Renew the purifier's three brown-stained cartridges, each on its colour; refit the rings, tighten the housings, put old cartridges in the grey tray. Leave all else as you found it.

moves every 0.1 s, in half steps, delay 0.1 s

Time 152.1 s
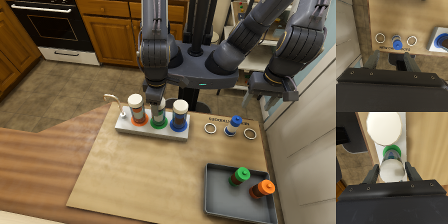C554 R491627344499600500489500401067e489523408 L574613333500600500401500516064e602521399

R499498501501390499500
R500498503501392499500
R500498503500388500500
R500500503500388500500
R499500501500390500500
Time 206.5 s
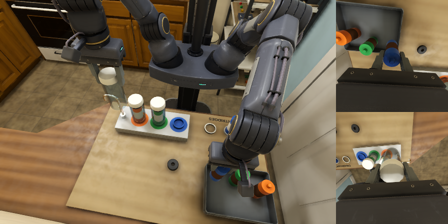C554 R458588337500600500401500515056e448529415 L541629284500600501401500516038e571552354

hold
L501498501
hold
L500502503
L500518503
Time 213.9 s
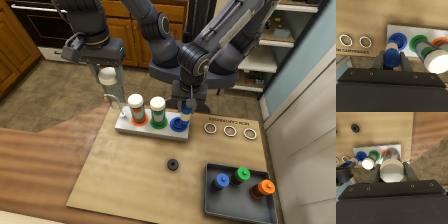C554 R458588337500600500401500515056e448529415 L515628340501600500401501516038e569529380

hold
hold
hold
hold
hold
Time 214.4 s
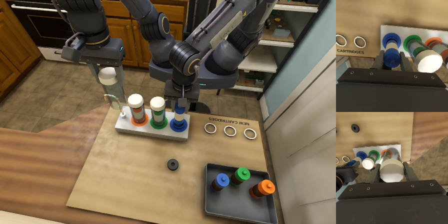C554 R458588337500600500401500515056e448529415 L511628341500600500401500516038e566530380

L504498501
hold
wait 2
L501512501
L501524501
L504528501
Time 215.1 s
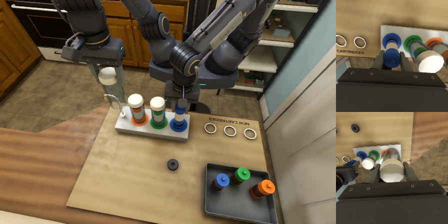C554 R458588337500600500401500515056e448529415 L511630340500600500401500516038e566530380

L504522501
L501518501
L501514501
L501508501
hold
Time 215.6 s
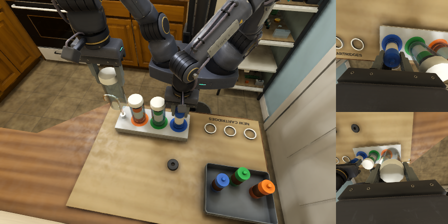C554 R458588337500600500401500515056e448529415 L511636340500600500401500516038e564532378

hold
L501500501500500500518
hold
hold
hold
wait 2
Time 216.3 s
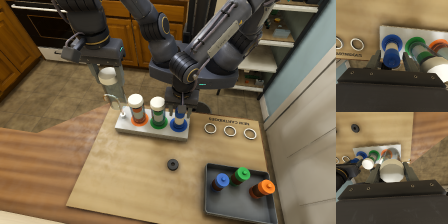C554 R458588337500600500401500515056e448529415 L511636340500600500401500516056e564532378

L501488501
L501466501
L501440499
L501418493
L498418482
L495442465
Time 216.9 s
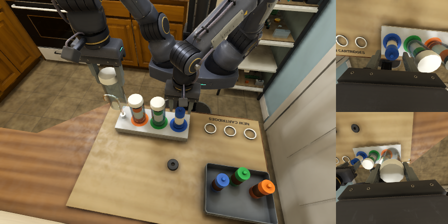C554 R458588337500600500401500515056e448529415 L511625339500600500401500516056e567529381

L491478445500500500508
L490518432
L489548424
L489564427
L489572430
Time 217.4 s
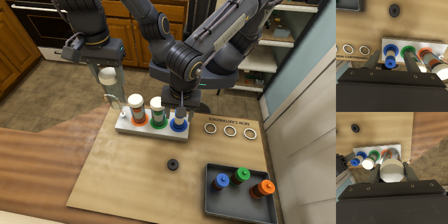C554 R458588337500600500401500515056e448529415 L509622325500600500401500516064e563535374

L491578431
L491580431
L491578434
L493568444
L494554456
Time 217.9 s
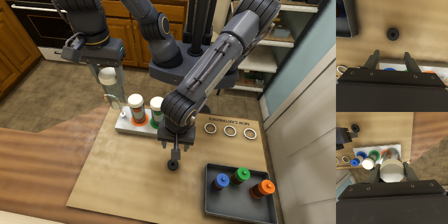C554 R458588337500600500401500515056e448529415 L506642307500600500401500516064e554552360

L496532472
L500512489
hold
hold
hold
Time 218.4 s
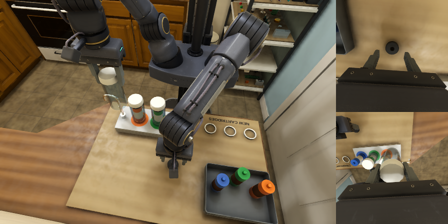C554 R458588337500600500401500515056e448529415 L505650300500600500401500516064e552561355

hold
L501516501
L500536500
L501546501
L501540501
L503532503
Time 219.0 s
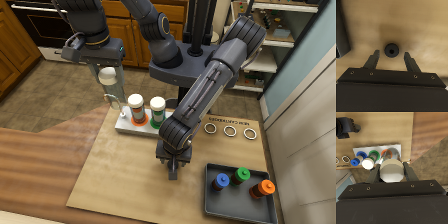C554 R458588337500600500401500515056e448529415 L505656300500600500401500516064e551564354

L501522501
L501510501
hold
hold
L501498501500500500460
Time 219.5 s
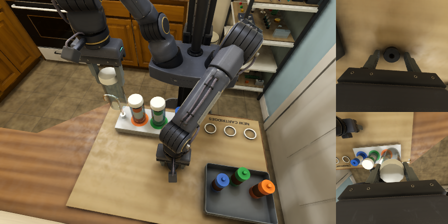C554 R458588337500600500401500515056e448529415 L505661300500600500401500516064e550567353

L501498501500500500460
L501498501500500500460
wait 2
L503498503500500500460
L503498503500500500490
L503498503500500500490
L501494501499500501490
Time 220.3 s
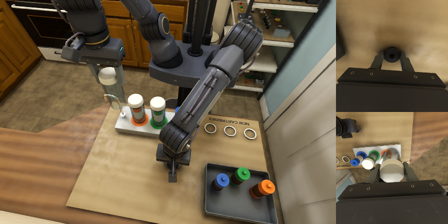C554 R458588337500600500401500515056e448529415 L505661300500600500401500516042e550567353

L501474501
L502450504
L505434515
L507428531
L510426548
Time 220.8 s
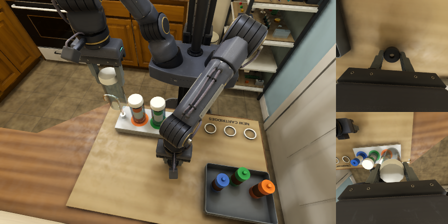C554 R458588337500600500401500515056e448529415 L505653301500600499401500516042e552561355

L512420563
L513424570
L515424575
L515430577
L515434580
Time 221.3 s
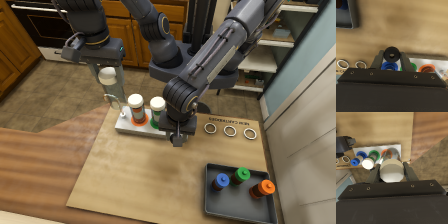C554 R458588337500600500401500515056e448529415 L507634316500600499401500516042e558542367

L517442584
L518452586
L516470576
L510486556
L505496530
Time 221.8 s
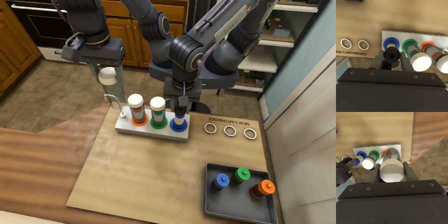C554 R458588337500600500401500515056e448529415 L511621337500600499401500516042e567529381

L503498511
L503498503
hold
hold
hold
L501512501
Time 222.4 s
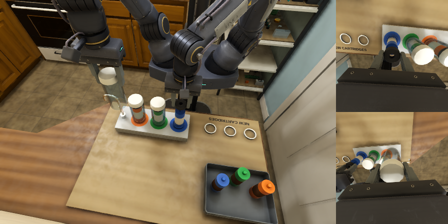C554 R458588337500600500401500515056e448529415 L512620341500600500401500516042e569527383

L503526500
L503530500
L501524501
L501518501
L501516501
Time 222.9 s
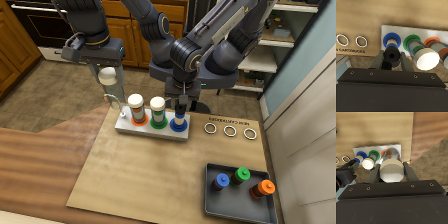C554 R458588337500600500401500515056e448529415 L511626340500600500401500516042e567529382

L501510501
hold
hold
L503500503500500500516
hold
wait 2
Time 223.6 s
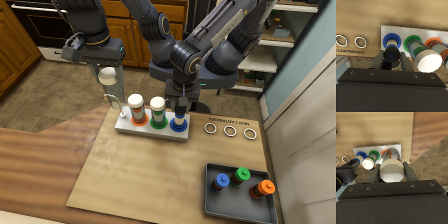C554 R458588337500600500401500515056e448529415 L511628340500600499401500516042e566529381

L501500501
hold
L501484501
L501460501
L501440501
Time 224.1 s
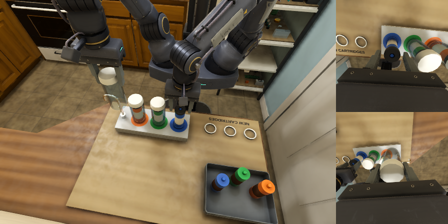C554 R458588337500600500401500515056e448529415 L512626340500600500401500516058e566529381

L503430503
L510438501500500500506
L525454499
R514498502500496500500 L551474496
R537498505500488500500 L579488492
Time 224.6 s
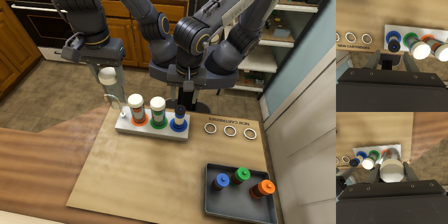C554 R458588337500600500401500515056e448529415 L515612340500600500401500516064e572526385

R565500507500480500500 L599498489
R589502507500472500500 L604502488
R601504507500468500500 L604504488
R606504507500466500500 L604504488
R605504508500466500500 L606502490
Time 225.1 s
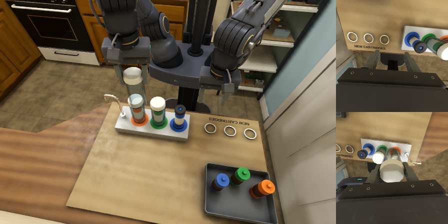C554 R477589338500600500400500493056e451529413 L539612337500600500401500516064e587522390

R605504508500466500500 L604502488
R604504510500468500500 L602504489
R602502508499468499500 L599504489
R589502507499470499500 L589502490
R571502506500476500500 L572500494
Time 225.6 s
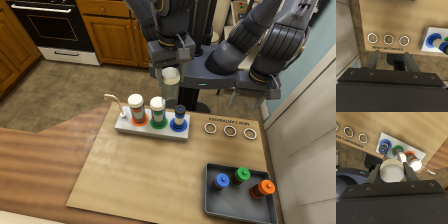C554 R504591340500600500407500464056e457530404 L566613334500600500401500516064e599522396

R544500506500486500500 L544500497
L520500499
hold
hold
hold
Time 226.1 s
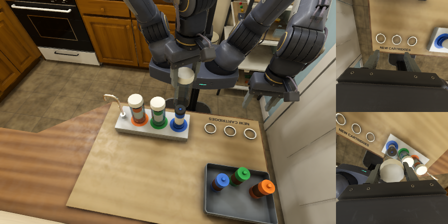C554 R512591340500600500410500456056e461530400 L574613333500600500401500516064e603522398

hold
hold
R497500503 L494498503
hold
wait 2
R500518503
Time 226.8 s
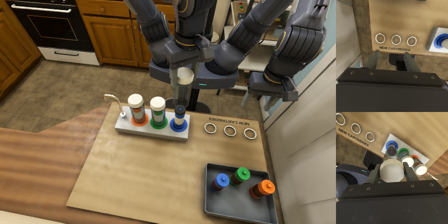C554 R511591341500600500410500456056e461530400 L573613333500600500401500516064e602522398

R500540503
R499554501
R499558501
R500566503
R500578503
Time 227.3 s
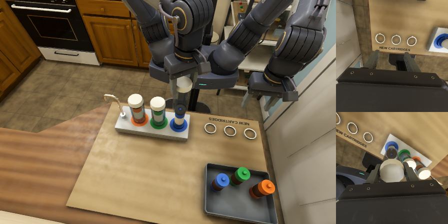C554 R511601340500600500410500456056e460532398 L573613333500600500401500516064e602522398

R500588503
R499584501
R500566503
R500540503
R500526503
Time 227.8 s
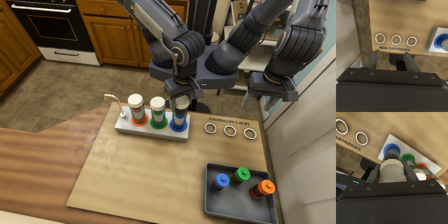C554 R511622340500600500410500456056e459536392 L573613333500600500401500516064e602522398

R500520503500506500500
R499512501500544500500
R499502501500584500500
R499502501500606500500
R499502501500614500500
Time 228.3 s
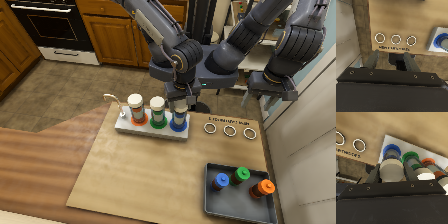C554 R511626341500600500401500483056e461536391 L573613333500600500401500516064e602522398

R499502501500614500500
R500502500500614500500
R501502501500614500500
R501502501500612500500
R500500500500612500500
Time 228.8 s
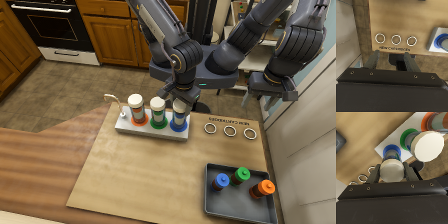C554 R511627341500600500432500574056e467532394 L573613333500600500401500516064e602522398

R500500500500614500500
R500500500499614501500
R500500500500612500500
R500500500500614500500
R500500500500614500500
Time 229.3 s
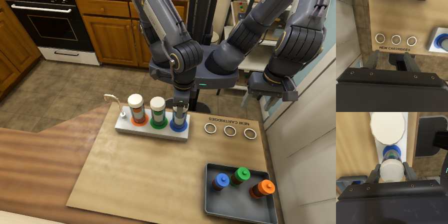C554 R511627341500600500525500597056e474529397 L573613333500600500401500516064e602522398

R500500500500616500500
R500500500500612500500
R500500500500614500500
R500500500500614500500
R500500500500614500500
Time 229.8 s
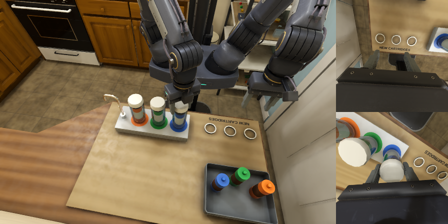C554 R511627341500600500595500532056e481527400 L573613333500600500401500516064e602522398

R500500500500612500500
R500500500500612500500
R500500500500614500500e544498509
R500500500500612500500
R500500500500612500500
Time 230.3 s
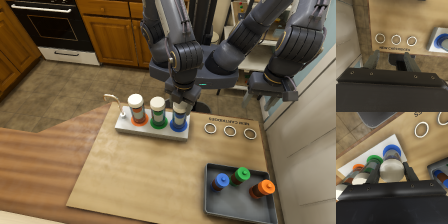C554 R512627341500600500578500437056e490525402 L573613333500600500401500516064e602522398

R500500500500614500500
R499500501500612500500
R499500501500614500500
R499500501500612500500
R499500501500612500500
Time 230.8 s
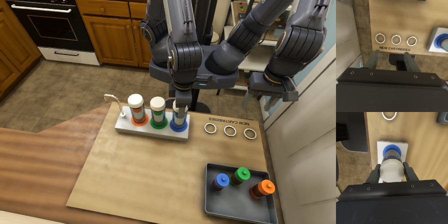C554 R512627341500600500490500400056e500525405 L573613333500600500401500516064e602522398

R499500501500612500500
R499500501500612500500
R499498501500606500500
R499498501500566500500
hold
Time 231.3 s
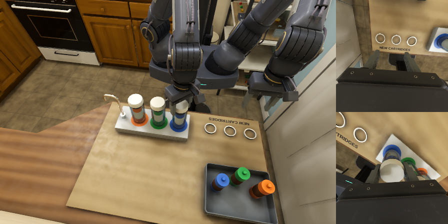C554 R512627341500600500411500453056e511527407 L573613333500600500401500516064e602522398

R499498501500504500500
hold
R499498501500500500510
hold
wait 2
R500500503
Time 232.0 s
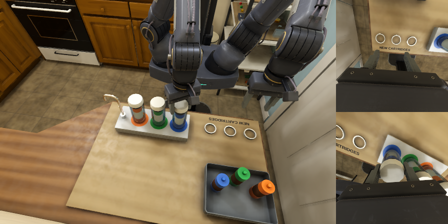C554 R511627340500600500407500464065e513528408 L573613333500600500401500516064e602522398

R500500503
R500500503500492500500
R500498503500456500500
R499498501500416500500
R497498503500394500500
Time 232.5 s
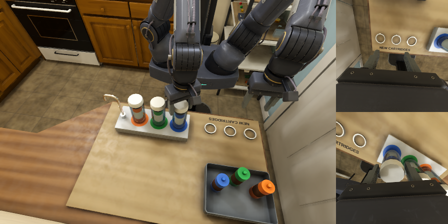C554 R512627340500600500412500453066e512527407 L573613333500600500401500516064e602522398

R497500503500392500500
R500498503500390500500
R500498503500388500500
R499498501500390500500
R499500501501390499500
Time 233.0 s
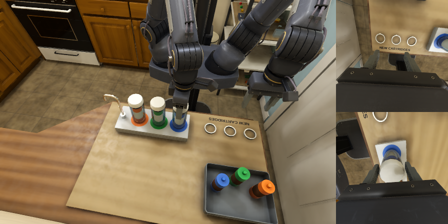C554 R512627340499600500489500401066e500525405 L573613333500600500401500516064e602522398

R499500501501392499500
R499498501500390500500
R500498503500390500500
R500498503500388500500
R500498503500388500500
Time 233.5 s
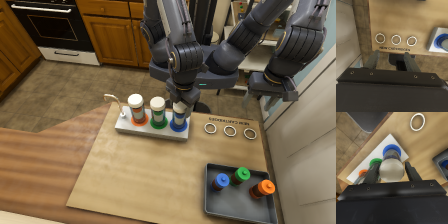C554 R512627340500600500577500436066e490525402 L573613333500600500401500516064e602522398

R499500501500390500500
R499500501500390500500
R499498501500390500500
R500498503500390500500
R500500503500390500500
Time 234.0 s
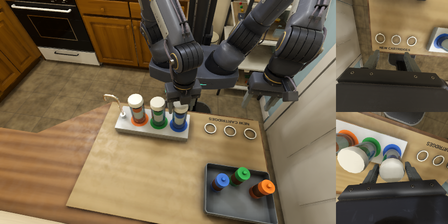C554 R512627340500600500596500530066e481527400 L573613333500600500401500516064e602522398

R500500503500390500500
R499498501500390500500
R499498501500390500500
R500498503500388500500
R500500503500392500500
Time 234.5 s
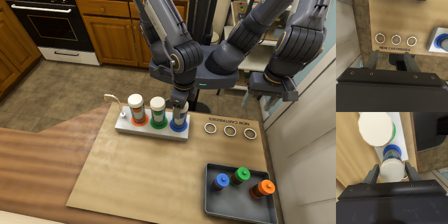C554 R512627340500600500528500596066e473529397 L573613333500600500401500516064e602522398

R500500503500390500500
R499500501500390500500
R499498501500390500500
R499498501500388500500e481512491
R500500503500390500500
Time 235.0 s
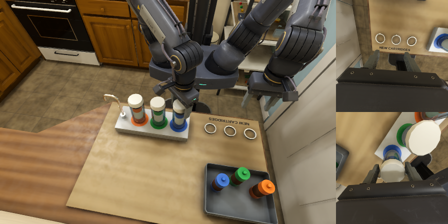C554 R512627340500600500435500576066e467532394 L573613333500600500401500516064e602522398

R500500503500390500500
R500498503500392500500
R499498501500390500500
R500500503500394500500
R500500503500432500500
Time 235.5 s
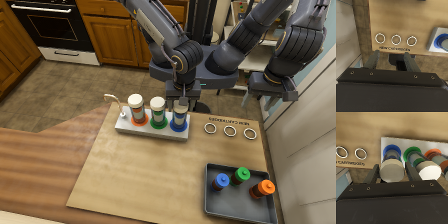C554 R512627340500600500401500489066e461536391 L573613333500600500401500516064e602522398

hold
hold
R499498501500500500460
R499498501500500500460
R499498501499500499460
hold
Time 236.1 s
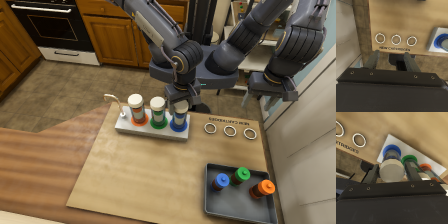C554 R511627340500600500409500459066e459538390 L573613333500600500401500516064e602522398

R499500501500500500460
R499500501500500500490
R499500501500508500490
R499500501500544500490
R500500503500584500500
